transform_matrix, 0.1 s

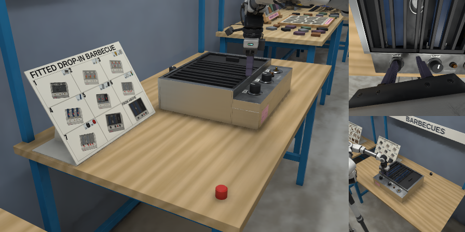R 626 -23 169, 1 0 -100, 23 -97 0, 48. Base. Camera 275 1153 543, 45 -79 -42, -87 -48 -2
matrix: 0.973 0.230 0.010 0.626 0.230 -0.973 0.002 -0.023 0.010 0.000 -1.000 0.169; gripper: 0.048
base: 0.000 0.000 0.000

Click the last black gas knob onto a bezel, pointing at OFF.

matrix: 0.973 0.230 0.009 0.626 0.230 -0.973 0.003 -0.023 0.010 -0.001 -1.000 0.169
base: 0.028 -0.029 0.001
